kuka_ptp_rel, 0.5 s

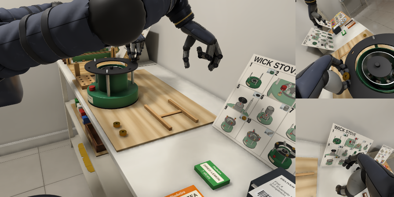R joints 117 50 -107 94 71 -87 81, 610 -329 261, 0 1 -100, 77 -64 0, 56, tips 15 11 124, 24 82 125, 6 82 126, -10 40 66, -21 39 60. L joints 95 29 -90 72 122 -69 -52, 593 70 185, 0 -1 -100, -1 100 -1, 18, tips 15 -30 124, 24 -63 125, 6 -63 125, -10 -43 56, -22 -42 51. Torso joints 635. Base. Camera 103 -832 479, 48 76 -43, 85 -53 2

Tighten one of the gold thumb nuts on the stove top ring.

R: PTP_REL {A1 0.28, A2 -0.16, A3 0.12, A4 -0.01, A5 0.17, A6 -0.35, A7 -0.04}
L: PTP_REL {A1 -0.96, A2 -18.74, A3 2.63, A4 -31.98, A5 3.12, A6 -33.92, A7 -46.53}
L: GRIP(2.4)
L: SET_thumb({thumb_x 0.0, thumb_y -1.9, thumb_z 0.0})
L: SET_middle({middle_x 0.0, middle_y 1.0, middle_z 0.0})
SET_torso({t1 -2.4})
